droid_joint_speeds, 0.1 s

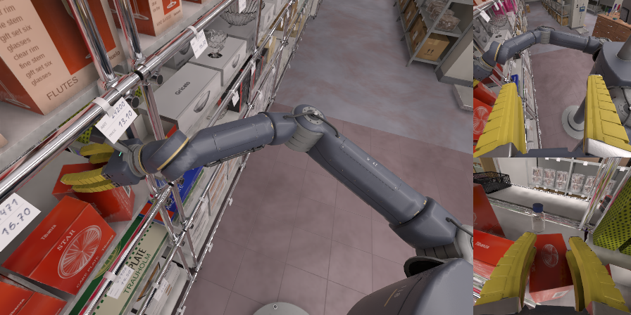R joints 102 0 -85 77 61 -51 -110, 737 273 196, 70 64 -31, 68 -74 0, 57. L joints 80 50 10 121 -89 124 -20, 290 294 333, 22 -89 -40, -97 -25 3, 110. Camera 281 255 635, 43 -47 -77, -69 -72 5

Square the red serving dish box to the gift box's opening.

[-0.06, -0.04, -0.06, -0.02, -0.05, -0.08, 0.09, 0.49, -0.01, 0.00, 0.00, -0.01, 0.00, 0.00, -0.01, 0.00]
